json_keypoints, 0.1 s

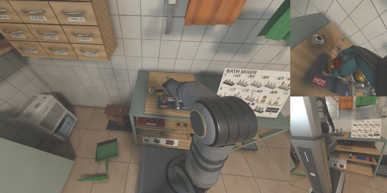R 490 74 855, -1 0 -100, 99 -17 -1, 34, tips 13 15 104, 18 62 105, 4 62 105. Base. Camera 15 166 1405, 63 6 -77, 9 -100 0
{"arm": {"points": [490.8, 73.8, 975.1, 463.1, 78.3, 855.3, 516.5, 69.1, 854.9], "thumb": [13.2, 14.9, 104.4], "index": [17.6, 61.7, 105.2], "middle": [3.7, 61.7, 104.9]}, "base": [0.0, 0.0, 0.000]}

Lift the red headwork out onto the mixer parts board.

{"arm": {"points": [490.6, 73.7, 975.3, 470.1, 70.9, 855.5, 509.3, 75.6, 855.1], "thumb": [14.7, 42.8, 96.2], "index": [17.0, 45.1, 100.9], "middle": [4.1, 53.5, 102.7]}, "base": [0.0, 0.2, 0.000]}
